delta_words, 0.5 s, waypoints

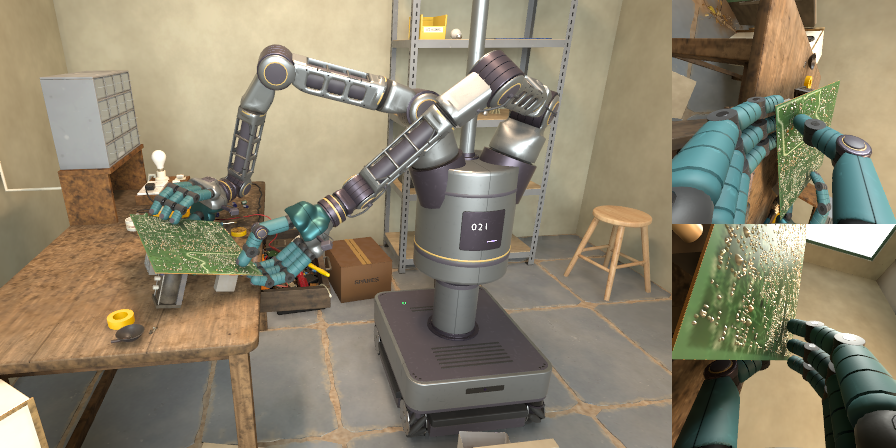R -491 470 1245, -41 3 -91, 20 -97 -12, 11, tips 0 -22 232, 37 17 234, 0 17 234, -37 18 234. L -215 528 1052, -80 45 -41, -37 -89 -26, 16, tips 0 31 232, 37 -12 234, 0 -13 235, -37 -12 236. Camera 1347, 0 36 93, 100 0 0

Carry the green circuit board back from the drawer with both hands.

R right 2 up 58 near 2 tipnear 14 ccw 1 tipleft 1 close 11t500527488i500487495m500486494r500485495 L right 3 up 85 near 3 tipnear 4 tipright 3 close 16t500472490i500513494m500514494r500516492
